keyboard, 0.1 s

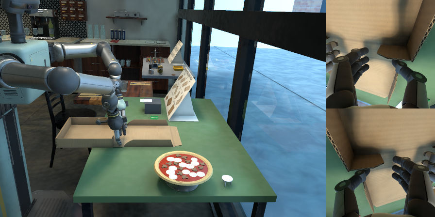R -196 631 1190, 15 96 25, -12 -24 96, 52, tips 0 -35 144, 23 36 147, 0 35 146, -23 35 146. L -207 630 1352, 19 95 -24, -3 24 97, 54, tips 0 36 144, 23 -36 147, 0 -35 147, -23 -36 147. Base. Camera 1459, 2 36 93, 100 -4 0

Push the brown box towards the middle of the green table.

R> d20 z3 thumb 0 -1 1 L> d21 s1 z2
